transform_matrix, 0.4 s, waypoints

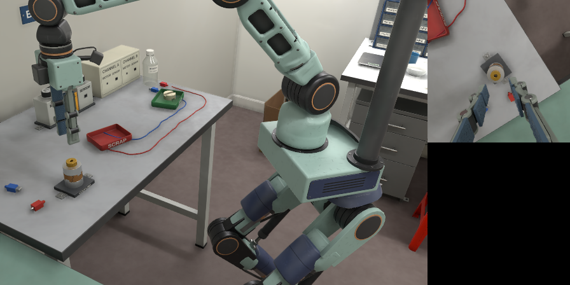R 611 -61 167, 0 0 -100, -41 91 0, 40. Base. Camera 576 816 659, -30 -80 -52, -95 31 6
matrix: -0.911 -0.413 0.003 0.611 -0.413 0.911 0.003 -0.061 -0.004 0.001 -1.000 0.167; gripper: 0.040
base: 0.000 0.000 0.000

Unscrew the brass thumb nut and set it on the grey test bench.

matrix: -1.000 0.011 0.003 0.613 0.011 1.000 0.002 -0.064 -0.003 0.002 -1.000 0.157
